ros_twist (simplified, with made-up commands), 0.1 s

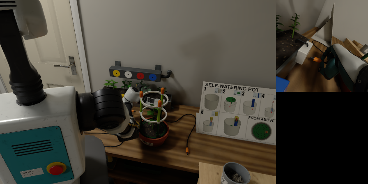R 460 -523 49, 3 -38 -92, -45 -83 33, 0, tips 17 37 106, 19 53 108, 6 45 63, -10 43 56, -22 42 51. Base. Camera -452 -170 823, 82 -19 -54, -23 -97 0

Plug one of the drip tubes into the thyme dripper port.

twist: {linear: {x: 0.012, y: -0.015, z: 0.000}, angular: {x: -0.20, y: 0.11, z: 0.01}}
gripper: {position: 0.000}
thumb: {thumb_x: 0.000, thumb_y: 0.000, thumb_z: 0.000}
index: {index_x: 0.000, index_y: 0.000, index_z: 0.000}
middle: {middle_x: 0.000, middle_y: 0.000, middle_z: 0.000}
ring: {ring_x: 0.000, ring_y: 0.000, ring_z: 0.000}
little: {little_x: 0.000, little_y: 0.000, little_z: 0.000}
cmd_vel: {linear: {x: 0.000, y: 0.000}, angular: {z: 0.00}}
